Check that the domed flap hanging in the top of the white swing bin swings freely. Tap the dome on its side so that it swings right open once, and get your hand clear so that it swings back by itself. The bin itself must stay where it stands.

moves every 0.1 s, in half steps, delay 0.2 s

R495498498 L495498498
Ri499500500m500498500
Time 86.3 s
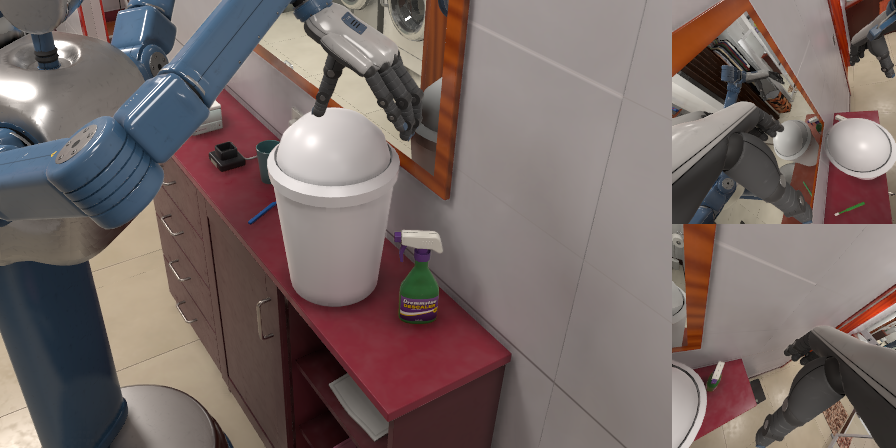C536 R513652533500600500594500465136t521485675i530648677m506649678r482650673l460647646e424632456 L491607646500600499406500534136t521515675i530352677m506351678r482350673l460353646e406605733

Ri497500500m500473498r500485502l500497502
R497498499i494500500m501437479r501441491l502469509
Ri493500499m502423446r502416458l509424494
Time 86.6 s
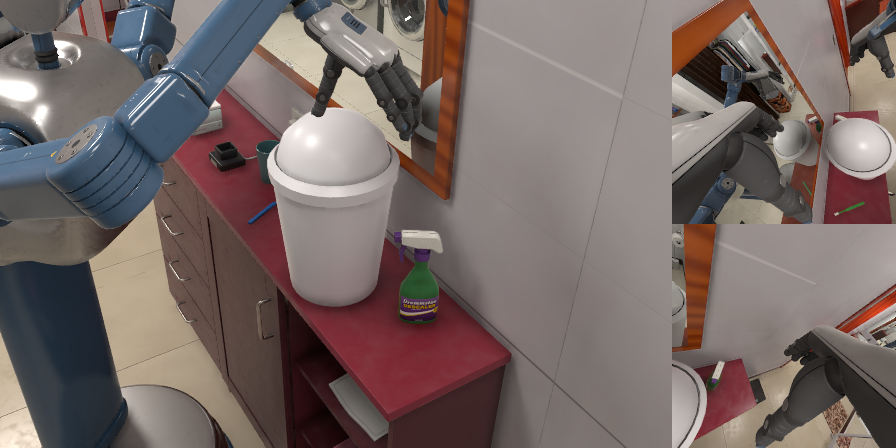C536 R513652533500600500594500465136t521485675i529648677m506647678r482649673l460647646e424632456 L491608646500600499406500534136t521515675i530352677m506351678r482350673l460353646e406605733

Rm503444439r503429424l511414454
Rm502477456r501467434l507445436
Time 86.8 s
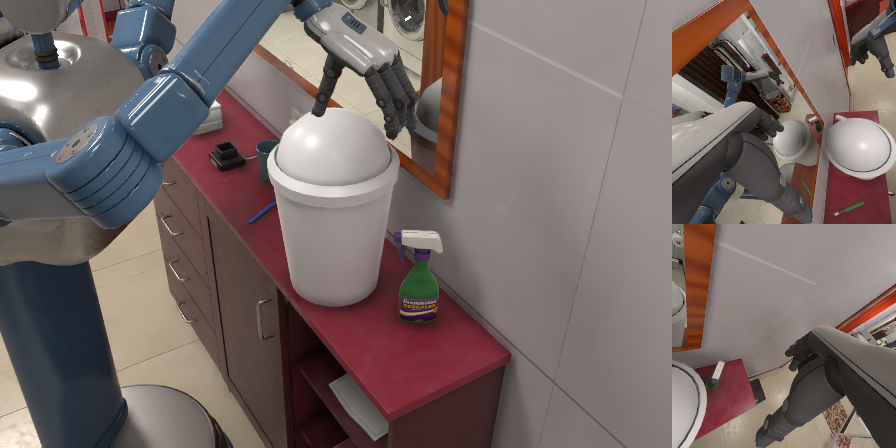C536 R513652533500600500594500465110t521484675i524647677m507585655r483589661l464609655e424632456 L491607645500600499406500534136t521515675i530352677m506351678r482350673l460353646e406605733

Rm501495483r501494465l501486451
Rm500498491l500502478
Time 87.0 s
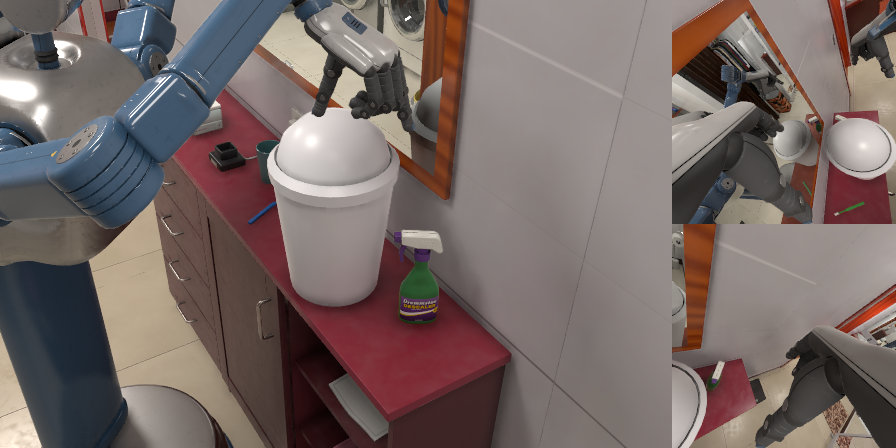C536 R513652533500600500594500465098t521484675i522644678m508564620r485557614l469558622e424632456 L491608645500600499406500534136t521515675i530352677m506351678r482350673l460353646e406605733

Rm500500494r501500498l501501492
R489502514499502498500r501501498
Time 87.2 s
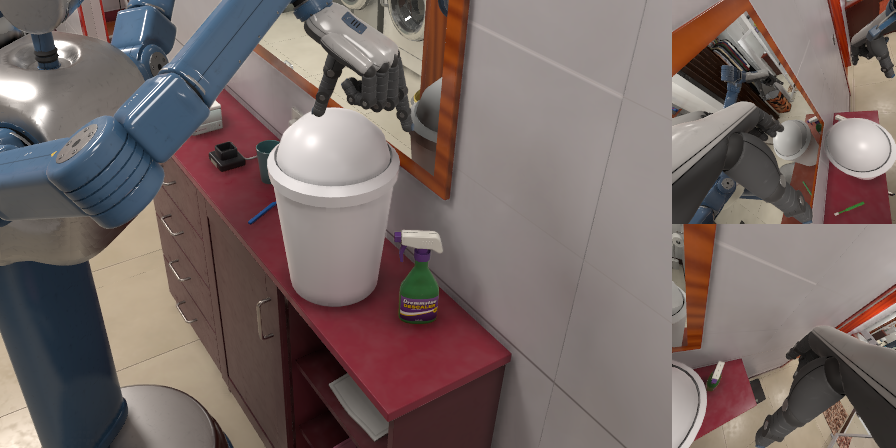C536 R513652533500600500594500465097t521484675i522643678m509562611r485556596l469555591e424632456 L491607645500600499406500534136t521515675i530352677m506351678r482350673l460353646e406605733

R475508537498506496500l501500498e497470519
R462516567495510493500e499452538
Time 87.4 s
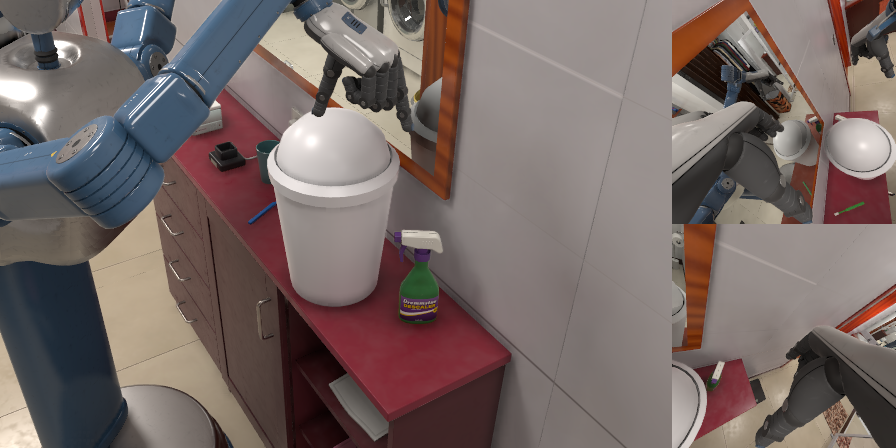C536 R513652533500600500594500465097t521484675i522643678m509562607r486556595l470555587e424632456 L491607645500600499406500534136t521515675i530352677m506351678r482350673l460353646e406605733

R450520590492514492500l500500499e498432555
R446524605492516492500e502426574
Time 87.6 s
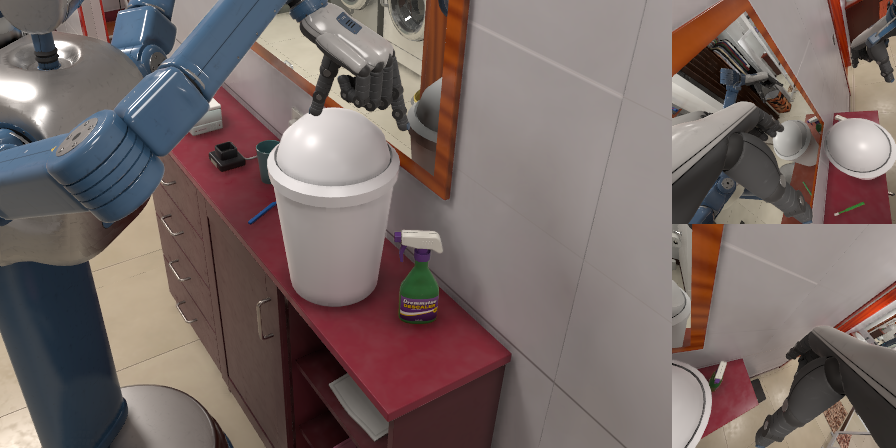C536 R511653538502600499593498462097t521484675i522643678m509562606r486557594l470555586e424630457 L491608645500600499406500534136t521515675i530352677m506351678r482350673l460353646e406605733

R445524608494518492500e497414587
R447526602495518493500e501422596
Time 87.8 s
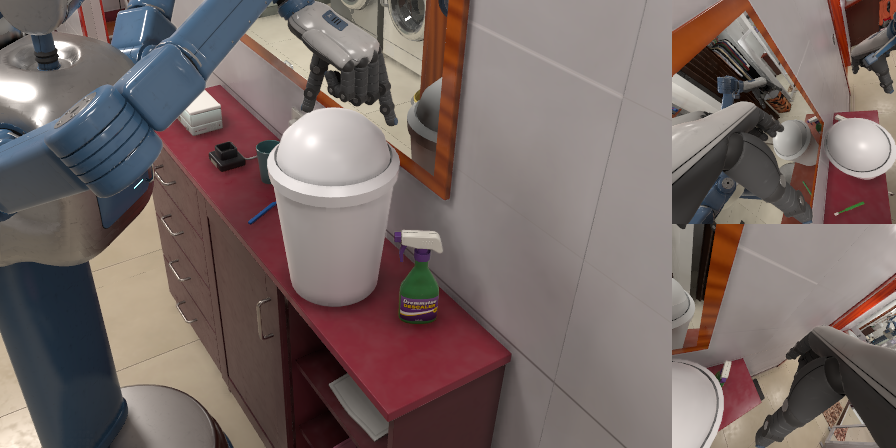C536 R506656547505600496590494458097t521484675i522643678m509562606r486557594l470555585e424623462 L491607645500600499406500534136t521515675i530352677m506351678r482350673l460353646e406605733

R448526600493516494500e497422606
R448526600493516494500e497430617
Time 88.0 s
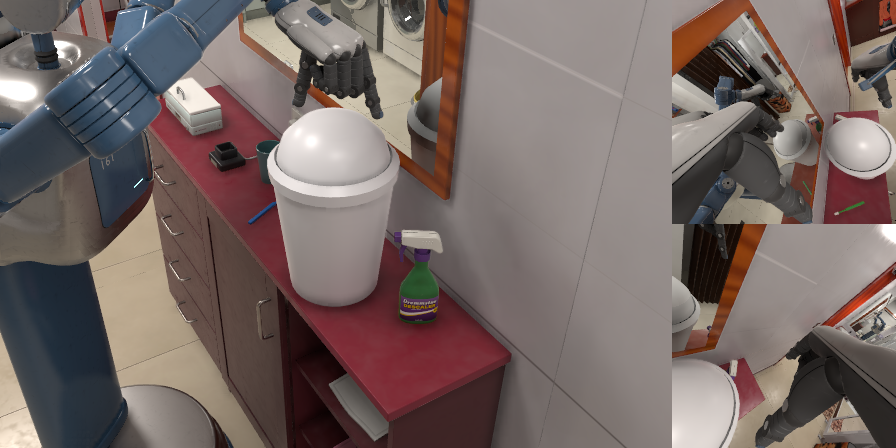C536 R501659558508600494587490452097t521484675i522643678m509562606r486557594l470555585e423615470 L491607646500600499406500534136t521515675i530352677m506351678r482350673l460353646e406605733

R447526602492516492500e489428629
R447526602494516492500e496446633
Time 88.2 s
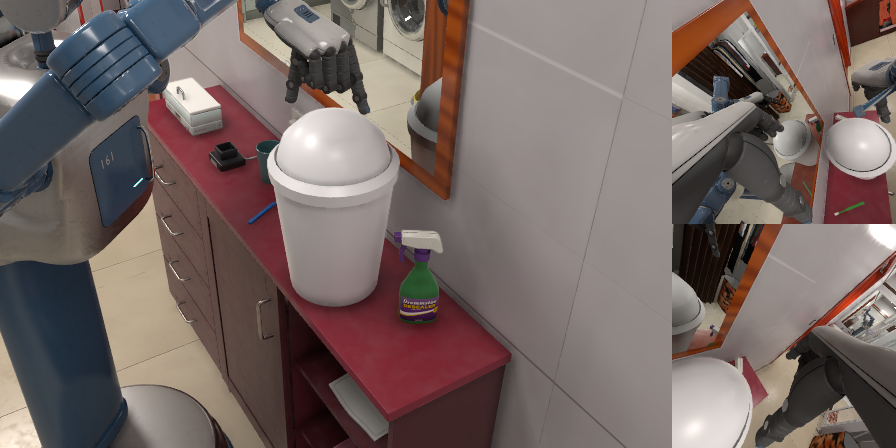C536 R497662568509599491584487447097t521484675i522643678m509562606r486557594l470555585e423607481 L491608646500600499406500534136t521515675i530352677m506351678r482350673l460353646e406605733

R449526601492516492500e493454638
R452526598493516494500e498472634
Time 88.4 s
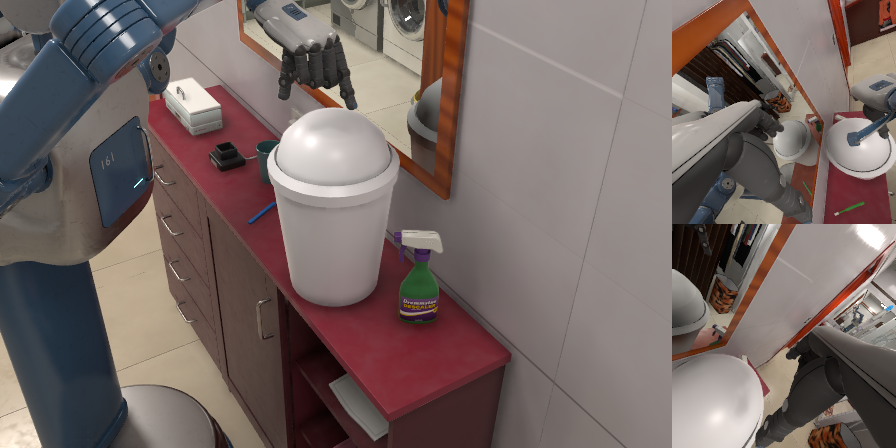C536 R492665578512599488580483443097t521484675i522643678m509562606r486557594l470555585e421599493 L491607645500600499406500534136t521515675i530352677m506351678r482350673l460353646e406605733

R455522592495516493500
R462520576495512493500
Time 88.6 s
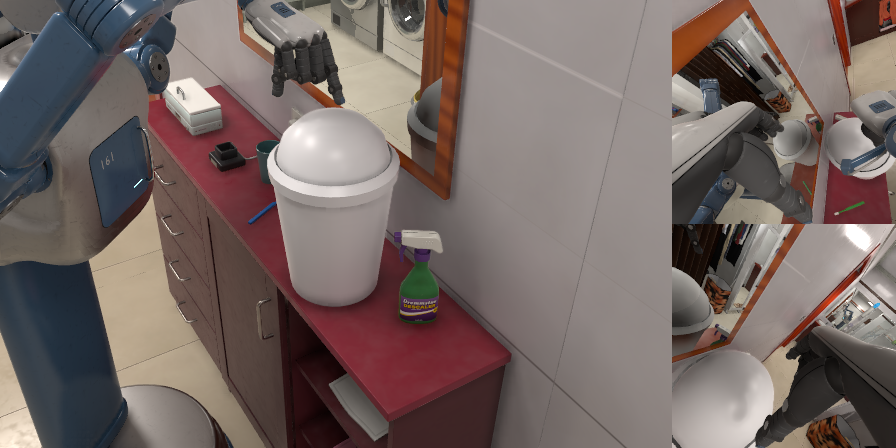C536 R487667589514598484576479438097t521484675i522643678m509562606r486557594l470555585e420594507 L491607646500600499406500534136t521515675i530352677m506351678r482350673l460353646e406605733

R470516557496508495500
R481508532499506498500
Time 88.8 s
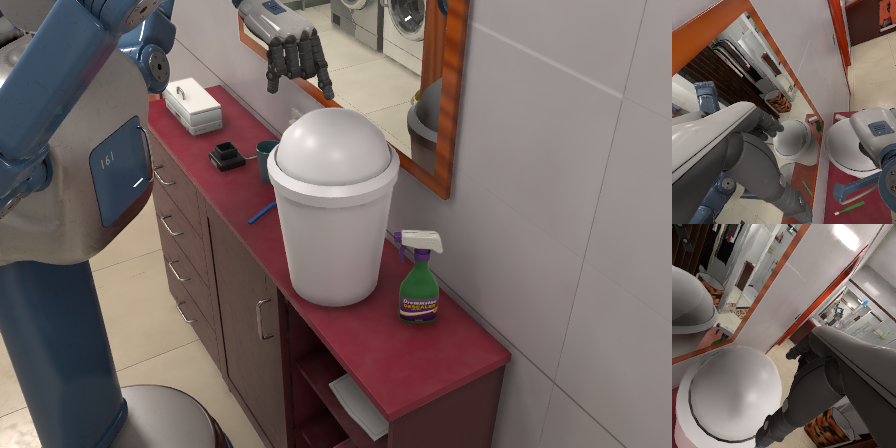C536 R483670598515597482572476435097t521484675i522643678m509562606r486557594l470555585e420592520 L491608646500600499406500534136t521515675i530352677m506351678r482350673l460353646e406605732

R488502512
hold
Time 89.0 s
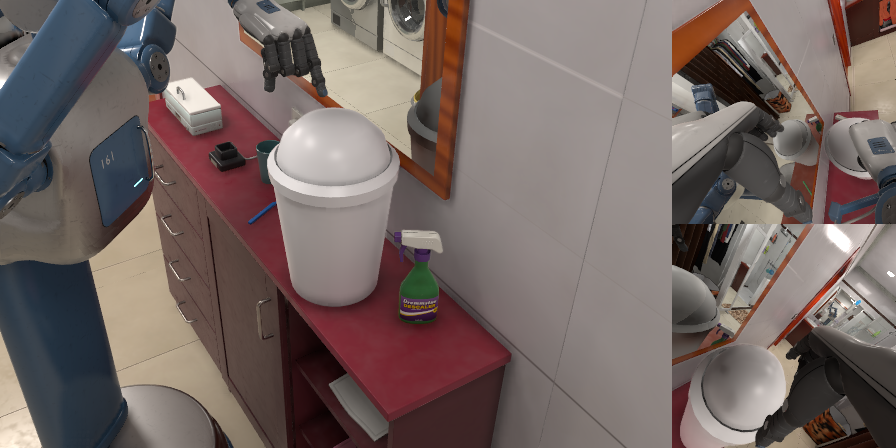C536 R481672604517596479570474433097t521484675i522643678m509562606r486557594l470555585e420592529 L491608646500600499406500534136t521515675i530352677m506351678r482350673l460353646e406605732

hold
hold
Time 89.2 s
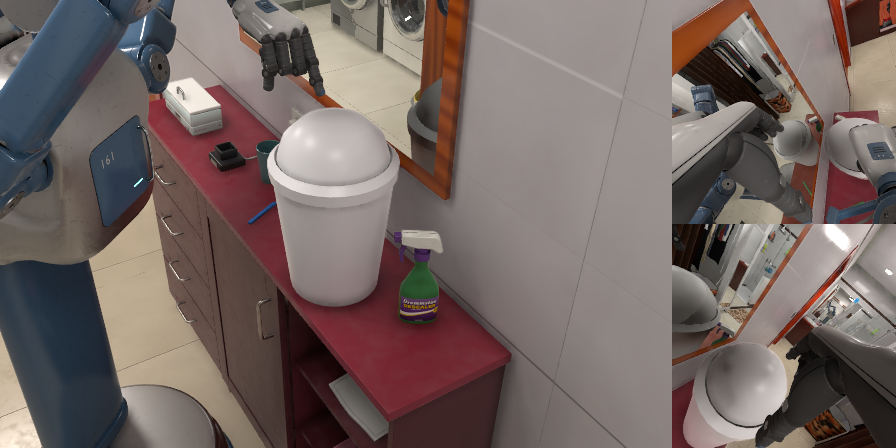C536 R480672604516597480569474432097t521484675i522643678m509562606r486557594l470555585e420592531 L491607645500600499406500534136t521515675i530352677m506351678r482350673l460353646e406605732

hold
hold
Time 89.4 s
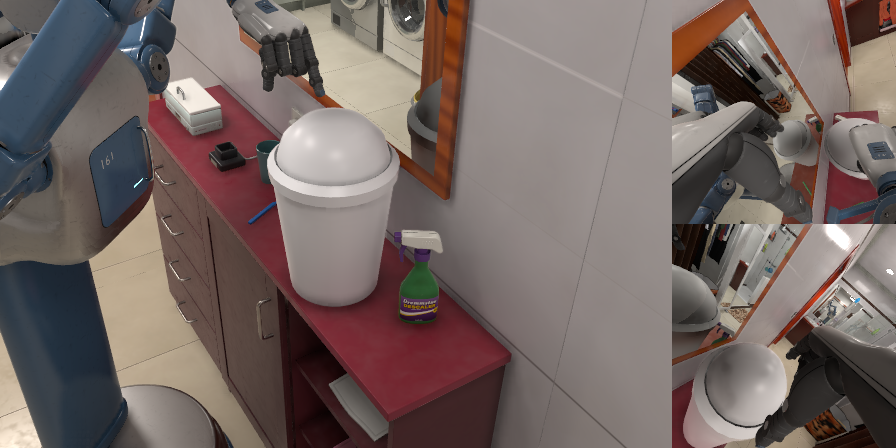C536 R480672604516597480569474432097t521484675i522643678m509562606r486557594l470555585e420592531 L491607645500600499406500534136t521515675i530352677m506351678r482350673l460353646e406605732

R496496500
R495496498
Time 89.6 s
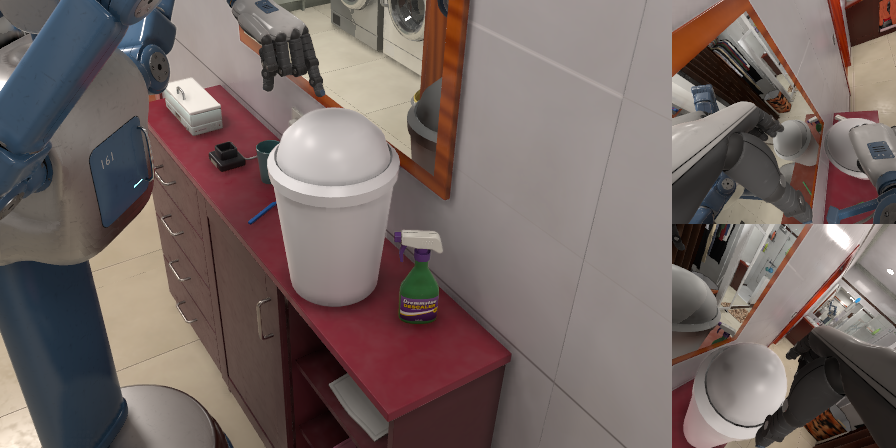C536 R480672604516597480569475432097t521484675i522643678m509562606r486557594l470555585e420592531 L491608645500600499406500534136t521515675i530352677m506351678r482350673l460353646e406605732

hold
hold
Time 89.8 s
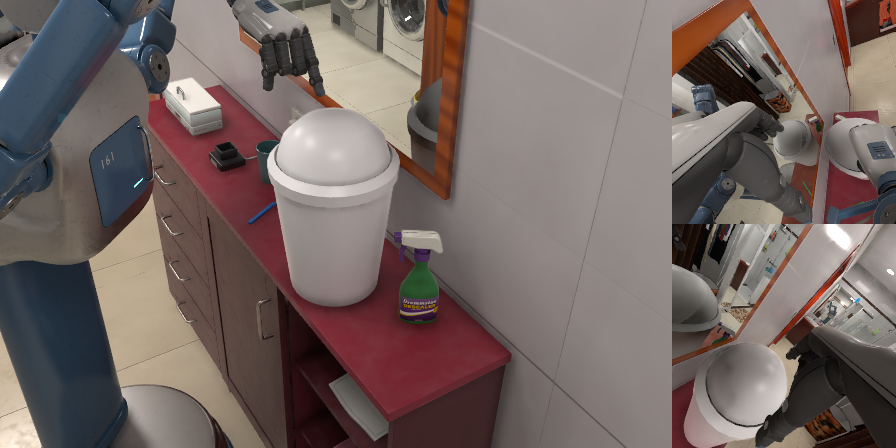C536 R480672605516597480569475432097t521484675i522643678m509562606r486557594l470555585e420592531 L491608646500600499406500534136t521515675i530352677m506351678r482350673l460353646e406605732

hold
hold
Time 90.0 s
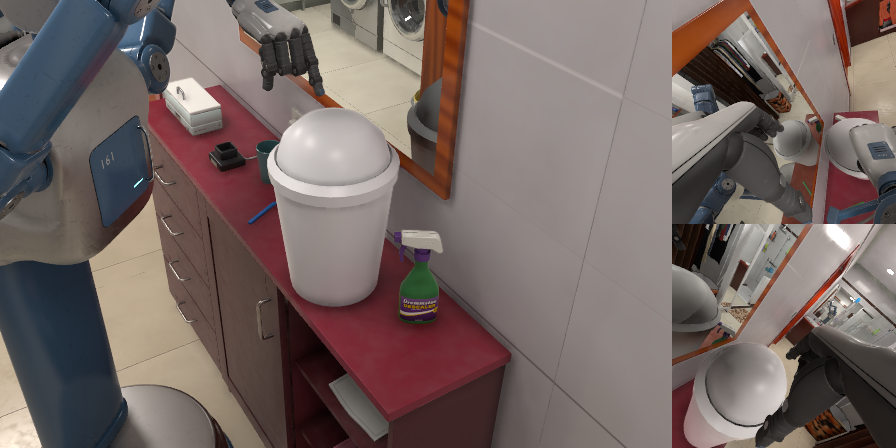C536 R480672604516597480569475432097t521484675i522643678m509562606r486557594l470555585e420592531 L491607645500600499406500534136t521515675i530352677m506351678r482350673l460353646e406605732

R495540502497500499500
R492580501
R480588494
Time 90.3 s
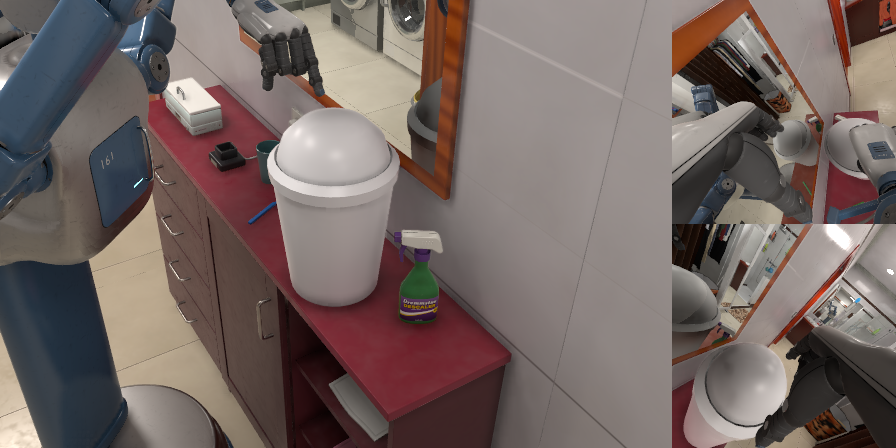C536 R480672604516597480569475432097t521484675i522643678m509562606r486557594l470555585e420592531 L491607645500600499406500534136t521515675i530352677m506351678r482350673l460353646e406605732

R466558482
R453542473
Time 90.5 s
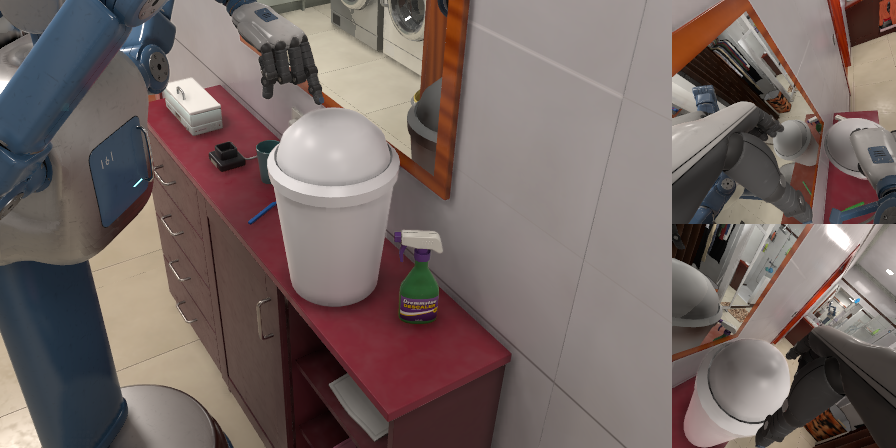C536 R479679605516596479569474433097t521484675i522643678m509562606r486557594l470555585e423594533 L491607645500600499406500534136t521515675i530352677m506351678r482350673l460353646e406605732

R452536471
R467522480i500506498
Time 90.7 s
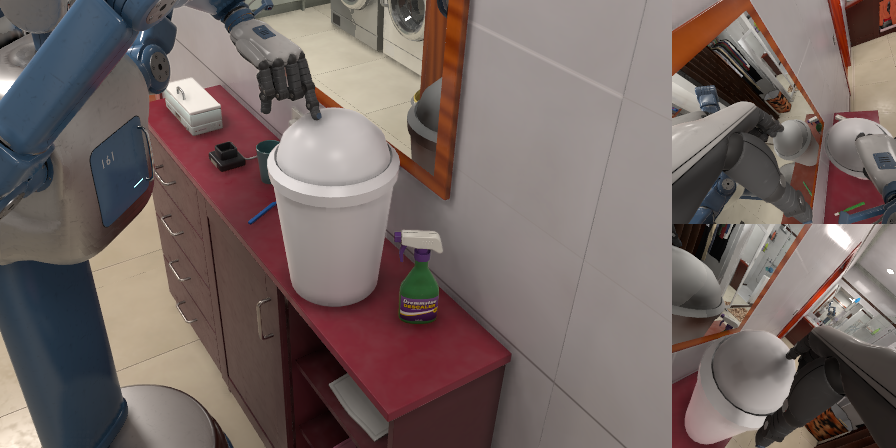C536 R477686604517596479569473433097t521484675i522643678m509562606r486557594l470555585e424595533 L491608646500600499406500534136t521515675i530352677m506351678r482350673l460353646e406605732

R485508491
hold
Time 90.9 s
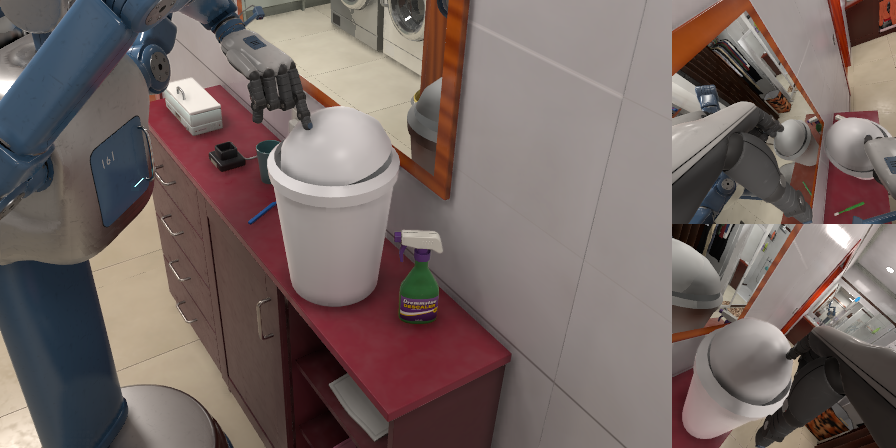C536 R473690601517596479569473433097t521484675i522643678m509562606r486557594l470555585e424595531 L491607645500600499406500534136t521515675i530352677m506351678r482350673l460353646e406605732

R501500502499500503500
hold
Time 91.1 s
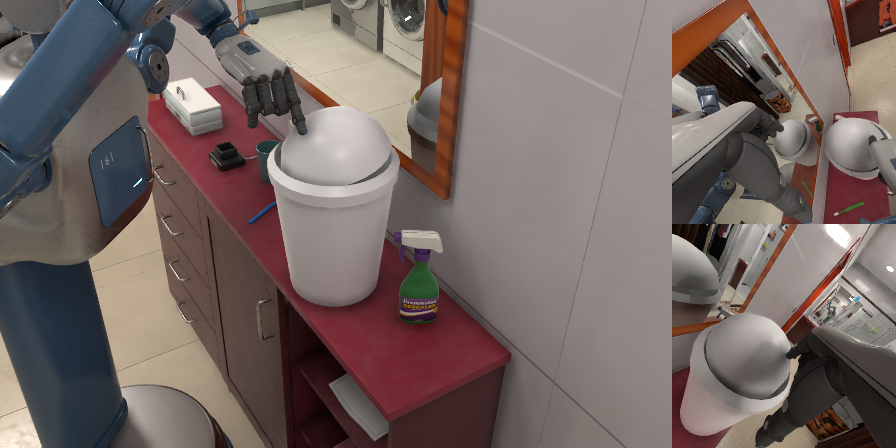C536 R471691599517596479569473433098t521484675i522645677m509562606r486557594l470555585e424595530 L490607645500600499406500534136t521515675i530352677m506351678r482350673l460353646e406605732

Ri500504499
hold
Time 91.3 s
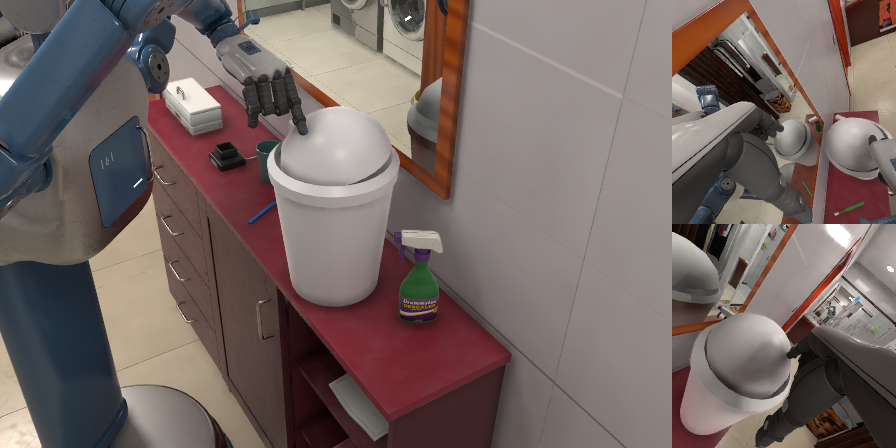C536 R471691600517596479569473433098t521484675i521646677m509562606r486557594l470555585e424596531 L491608646500600499406500534136t521515675i530352677m506351678r482350673l460353646e406605732

R493508503506508493500e499500518
R490528511515526480500i501502499e506508539
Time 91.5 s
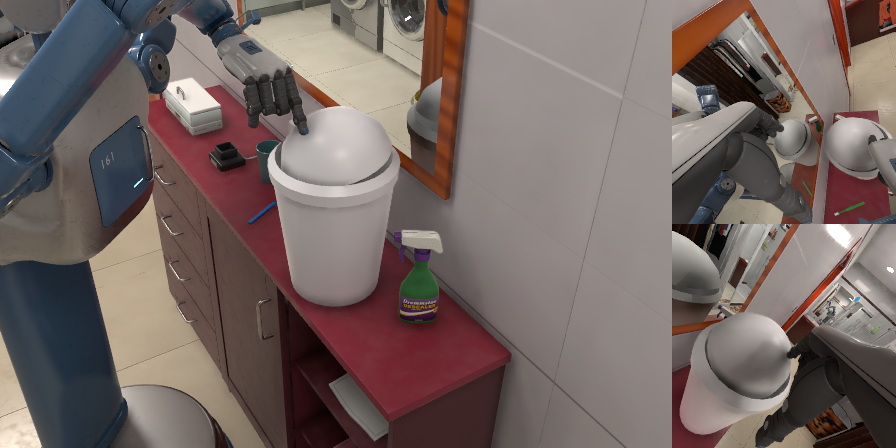C536 R471691600516596478569473433099t521484675i521647677m509562606r486557594l470555585e424596531 L491608646500600499406500534136t521515675i530352677m506351678r482350673l460353646e406605732

R491550519525544467500e542546545
R500562524529552461500e581590539
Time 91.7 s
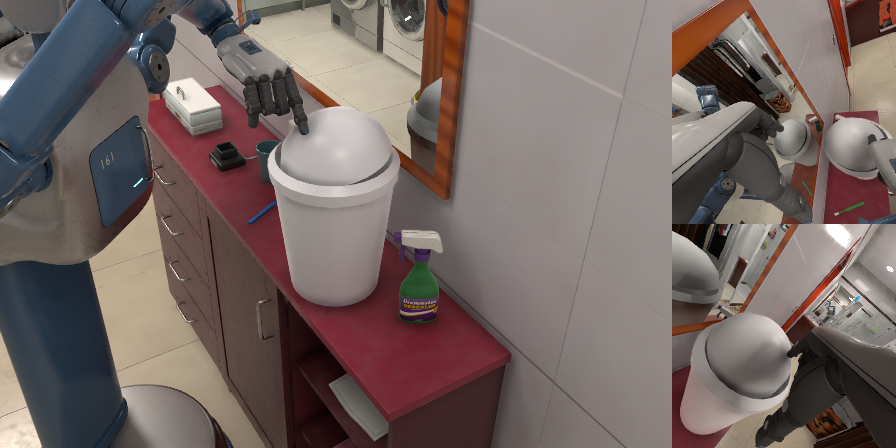C536 R471692600517596479568473431100t521484675i521649676m509562606r486557594l470555585e424595532 L491607645500600499406500534136t521515675i530352677m506351678r482350673l460353646e406605732

R516568521529552461500e599620526
R532570512528550464500i500498501e599634517
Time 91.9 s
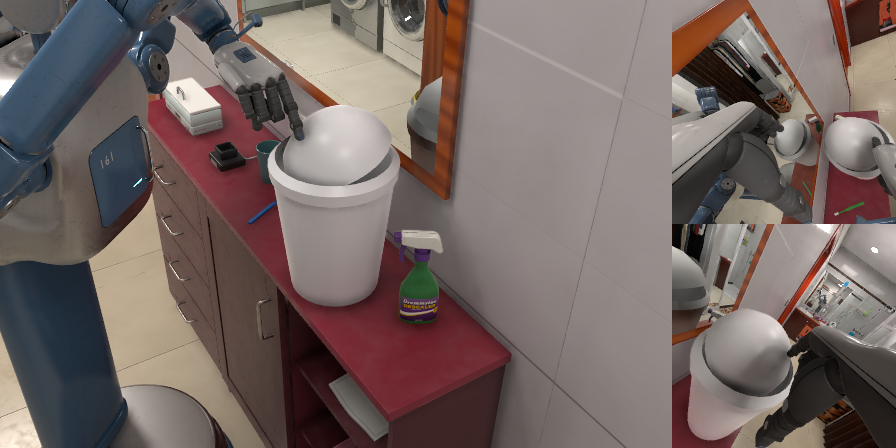C536 R471696602526595484554472420101t521484675i522650675m509562606r486557594l470555585e427598536 L491607645500600499406500534136t521515675i530352677m506351678r482350673l460353646e406605732

R514534498523540472500i501497501e568598501
R464458479513520485500i501497501e504502481
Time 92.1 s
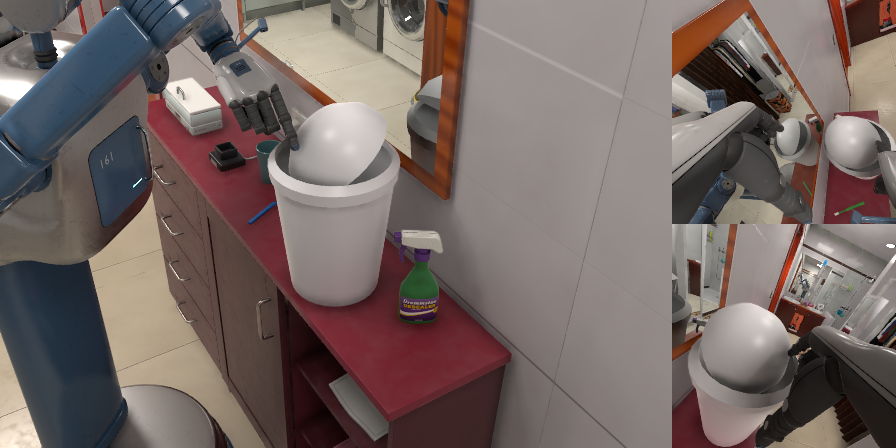C536 R472703605536592488535475410101t521484675i521652675m509562606r486557594l470555585e436609539 L491607646500600499406501534136t521515675i530352677m506351678r482350673l460353646e406605732

R424394466i500497501e451422467
R413380466500500500500e431402467
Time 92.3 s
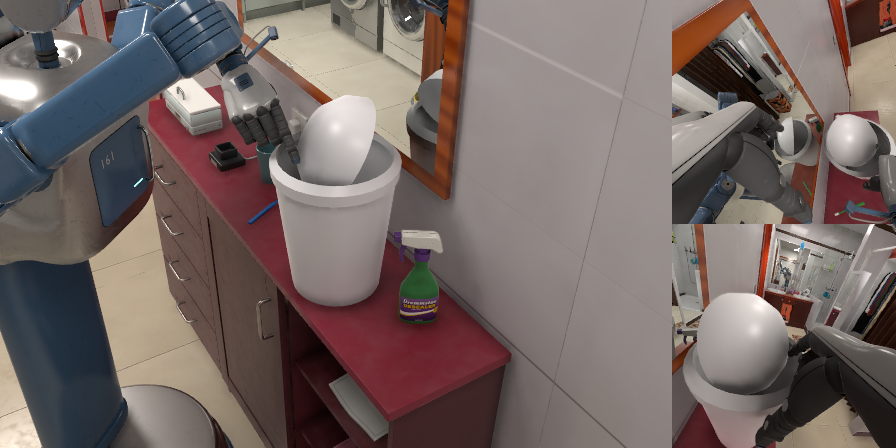C536 R476708606544589490518480404101t521484675i522650675m509562606r486557594l470555585e444620539 L492608646500600499406500534136t521515675i530352677m506351678r482350673l460353646e406605732

R434406475i499500500e435418481
R465440485e441434495 L498498501
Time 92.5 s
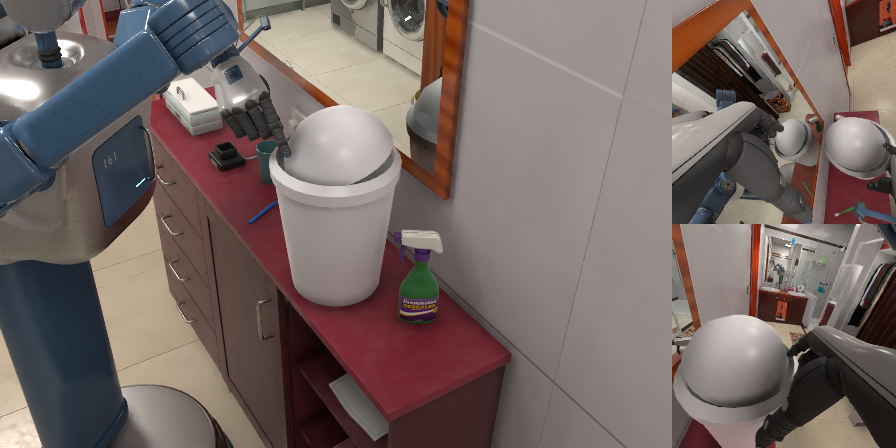C536 R470699603547588491515482403100t521484675i522648676m509562606r486557594l470555585e439613536 L492608645500600499406500534136t521515675i530352677m506351678r482350673l461353646e406605732

R486466493e453452503
Re476476506
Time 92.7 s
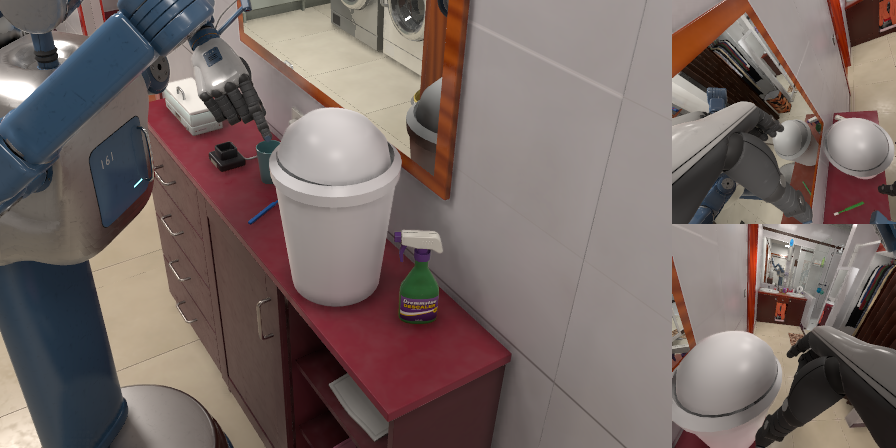C536 R462688600547588491515482403099t521484675i522648676m509562606r486557594l470555585e432604533 L490607645500600499406501534136t521515675i530352677m506351678r482350673l460353646e406605733

L501498497
R497498497500500500500
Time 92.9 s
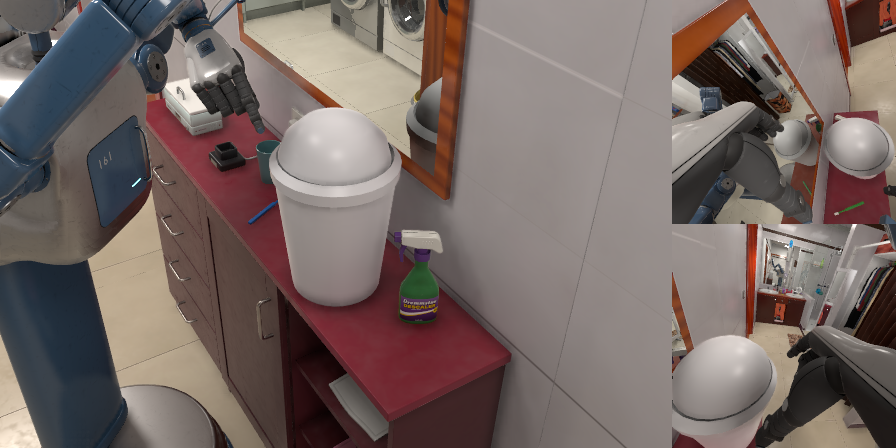C536 R460685599546588490515482403100t521484675i521648676m509562606r486557594l470555585e427598533 L490607646500600499406501534136t521515675i530352677m506351678r482350673l460353646e406605733

L489496496
hold
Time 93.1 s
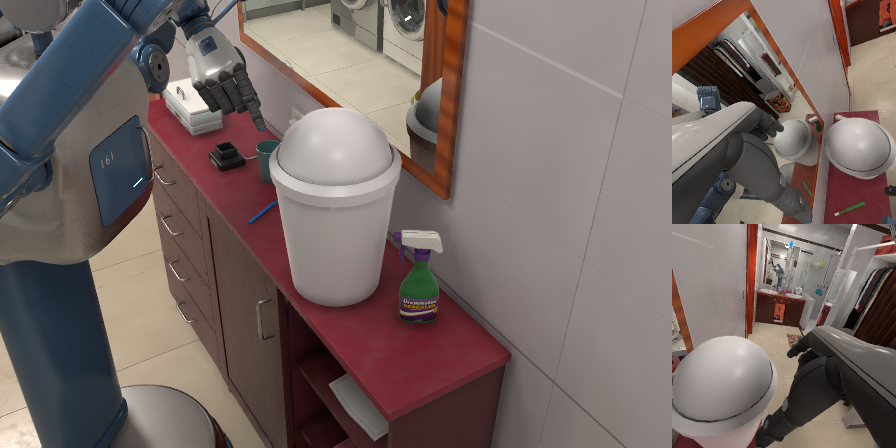C536 R461685599546588490515482403100t521484675i521648676m509562606r486557594l470555585e426597533 L492608646500600499406500534136t521515675i530352677m506351678r482350673l460353646e407605732

hold
hold
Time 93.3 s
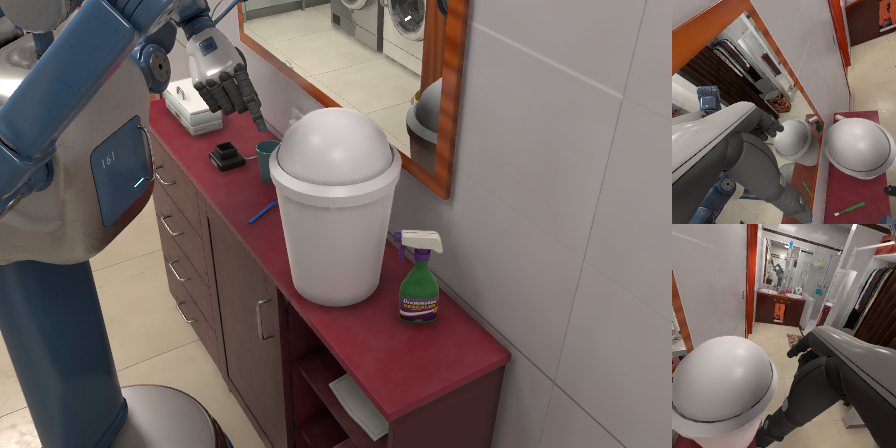C536 R461685599546588490515482403100t521484675i521648676m509562606r486557594l470555585e426597533 L491608645500600499406500534136t521515675i530352677m506351678r482350673l460353646e406605732

hold
hold
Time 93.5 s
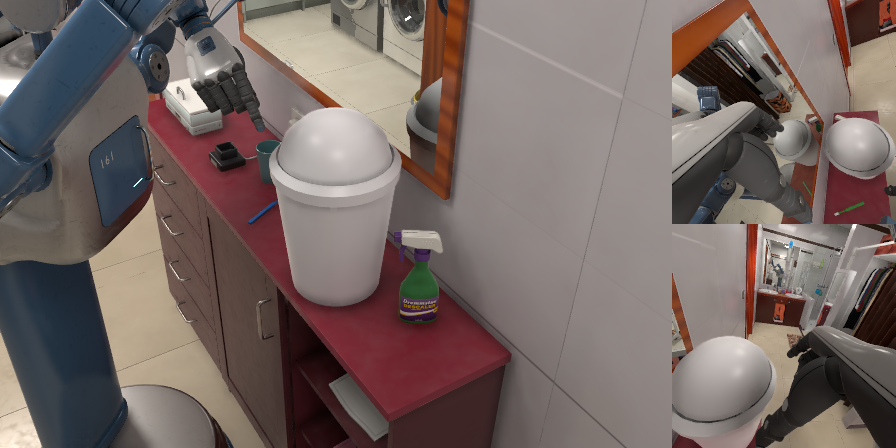C536 R460684599546588490515482403100t521484675i521648676m509562606r486557594l470555585e426597533 L491607645500600499406501534136t521515675i530352677m506351678r482350673l460353646e406605733

hold
hold
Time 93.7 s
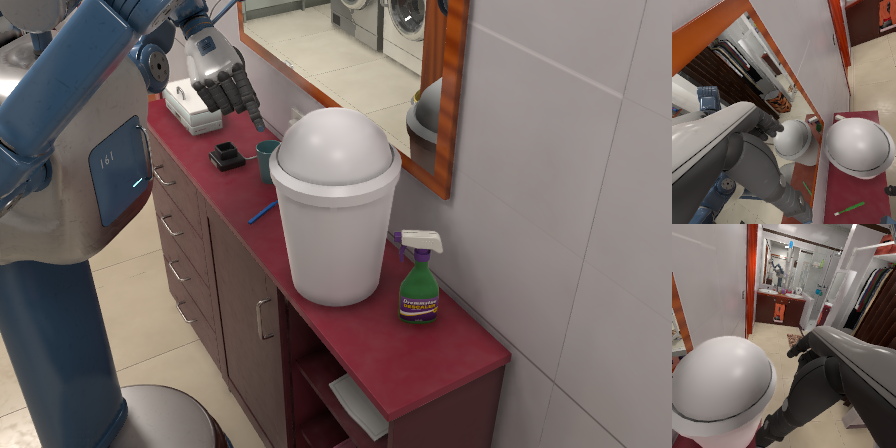C536 R460684599546588490515482403100t521484675i521648676m509562606r486557594l470555585e426597533 L491607646500600499406500534136t521515675i530352677m506351678r482350673l460353646e406605733

hold
hold
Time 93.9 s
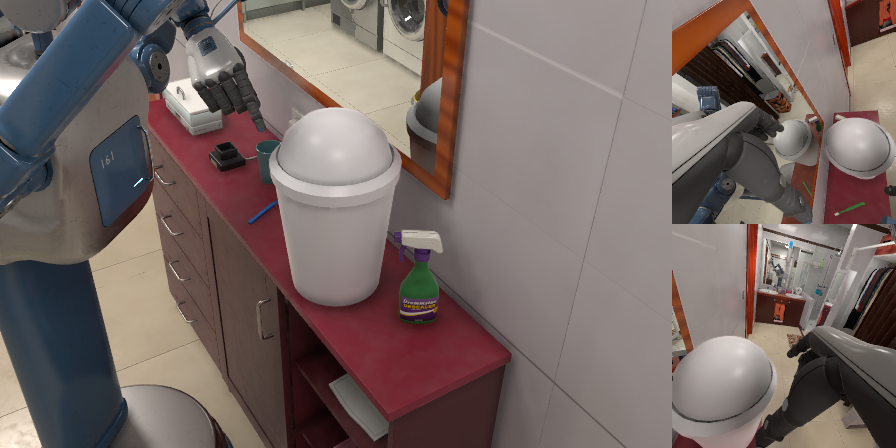C536 R461685599546588490515482403100t521484675i521648676m509562606r486557594l470555585e426597533 L491608646500600499406500534136t521515675i530352677m506351678r482350673l460353646e406605733

hold
hold
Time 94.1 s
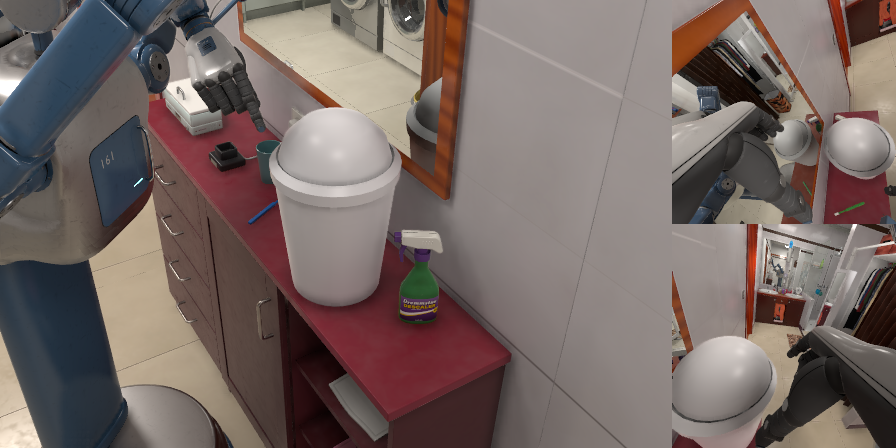C536 R461684599546588490515482403100t521484675i521648676m509562606r486557594l470555585e426597533 L491607645500600499406500534136t521515675i530352677m506351678r482350673l460353646e406605733

hold
hold
hold
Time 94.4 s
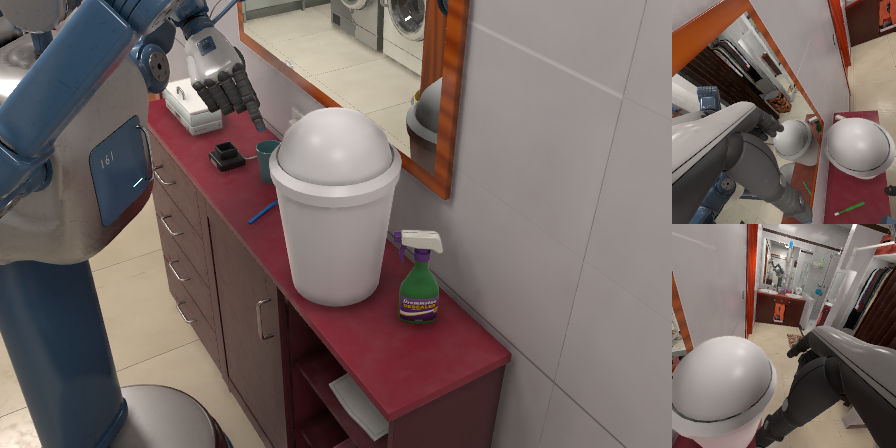C536 R461684599546588490515482403100t521484675i521648676m509562606r486557594l470555585e426597533 L491607646500600499406500534136t521515675i530352677m506351678r482350673l460353646e406605733

hold
hold
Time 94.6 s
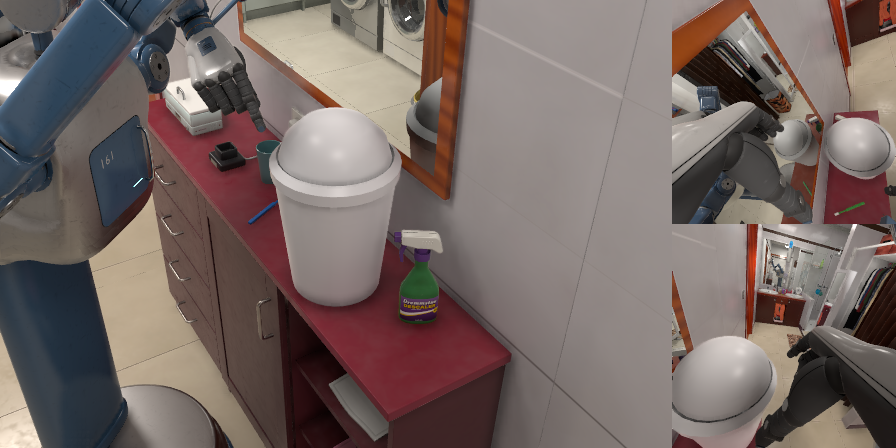C536 R461684599546588490515482403100t521484675i521648676m509562606r486557594l470555585e426597533 L491608646500600499406500534136t521515675i530352677m506351678r482350673l460353646e406605733

hold
hold
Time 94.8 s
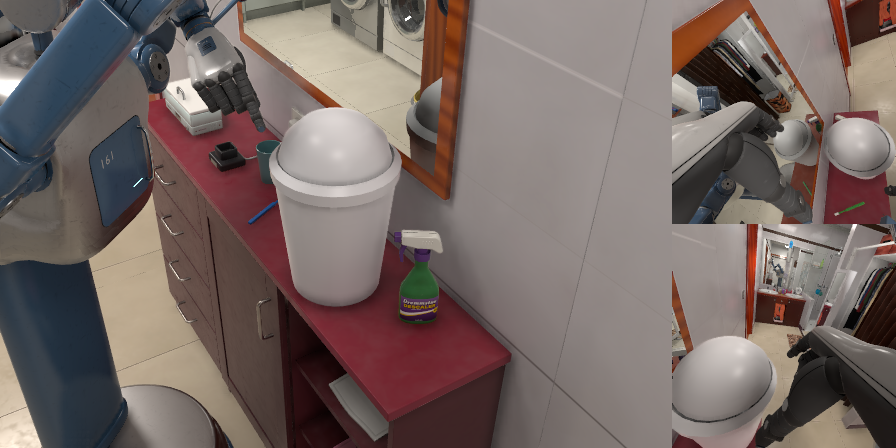C536 R461684599546588490515482403100t521484675i521648676m509562606r486557594l470555585e426597533 L491607646500600499406500534136t521515675i530352677m506351678r482350673l460353646e406605733

hold
hold
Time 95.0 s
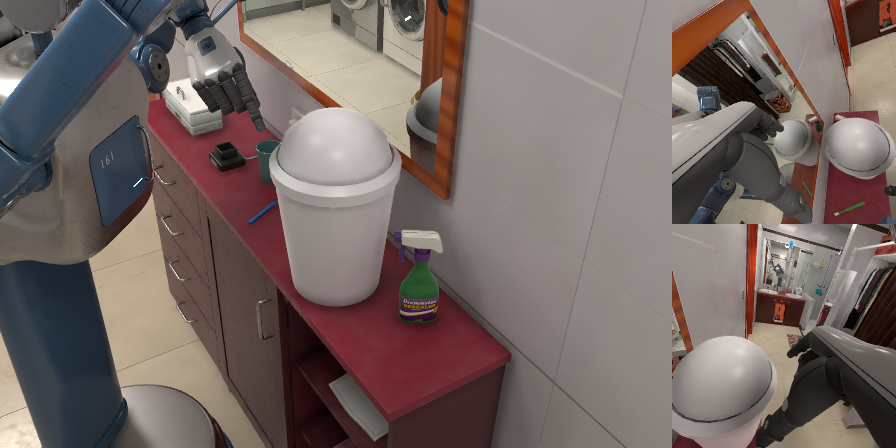C536 R461684599546588490515482403100t521484675i521648676m509562606r486557594l470555585e426597533 L491607646500600499406500534136t521515675i530352677m506351678r482350673l460353646e406605733

hold
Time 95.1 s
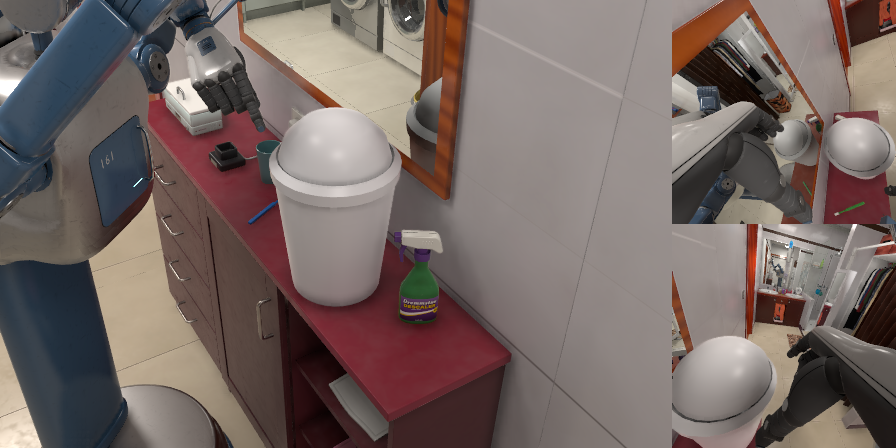C536 R461684599546588490515482403100t521484675i521648676m509562606r486557594l470555585e426597533 L491607646500600499406500534136t521515675i530352677m506351678r482350673l460353646e406605733

hold
hold
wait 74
done
